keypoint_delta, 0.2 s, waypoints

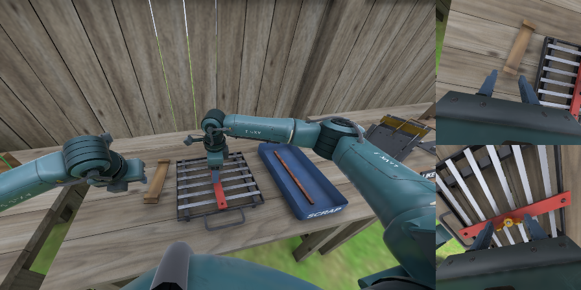R -11 439 370, 0 100 -1, -7 1 100, 66. L -253 386 287, -9 91 41, 98 0 21, 46. Base. Head -13 40. Camera 523, 0 64 76, 100 0 0

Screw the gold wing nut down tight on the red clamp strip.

R520498489501499502501499502 L500500500500500500500500500 B500500500
